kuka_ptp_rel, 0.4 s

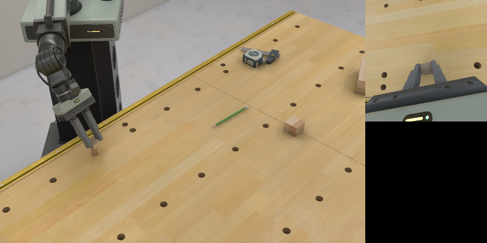R joints -8 32 22 -68 -47, 677 180 55, 32 39 -86, 78 -63 0, 29. Torso joints 657. Camera 1838 432 1058, -78 1 -63, 2 100 -1

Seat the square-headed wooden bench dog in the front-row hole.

PTP_REL {A1 0.02, A2 0.6, A3 -0.01, A4 -0.09, A5 -0.02}
GRIP(0.5)
SET_torso({t1 -22.5})
